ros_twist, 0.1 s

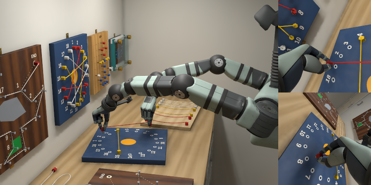R 567 107 906, 2 1 -100, -4 100 1, 2, tips 11 28 104, 16 48 106, 5 38 52, -8 35 47. L 724 248 904, 0 -1 -100, -99 14 0, 2, tips 12 -29 105, 15 -49 106, 6 -38 52, -8 -36 47. Base. Camera -120 1492 1482, 45 -85 -27, -88 -47 -1

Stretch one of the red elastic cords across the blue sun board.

right_twist: {linear: {x: -0.026, y: -0.031, z: -0.050}, angular: {x: 0.24, y: -0.15, z: 0.00}}
right_gripper: {position: 0.000}
right_thumb: {thumb_x: 0.000, thumb_y: 0.000, thumb_z: 0.000}
right_index: {index_x: 0.000, index_y: 0.000, index_z: 0.000}
right_middle: {middle_x: 0.000, middle_y: 0.000, middle_z: 0.000}
right_ring: {ring_x: 0.000, ring_y: 0.000, ring_z: 0.000}
left_twist: {linear: {x: 0.015, y: 0.032, z: -0.055}, angular: {x: -0.13, y: -0.03, z: 0.00}}
left_gripper: {position: 0.000}
left_thumb: {thumb_x: 0.000, thumb_y: 0.000, thumb_z: 0.000}
left_index: {index_x: 0.000, index_y: 0.000, index_z: 0.000}
left_middle: {middle_x: 0.000, middle_y: 0.000, middle_z: 0.000}
left_ring: {ring_x: 0.000, ring_y: 0.000, ring_z: 0.000}
cmd_vel: {linear: {x: 0.000, y: 0.000}, angular: {z: 0.00}}
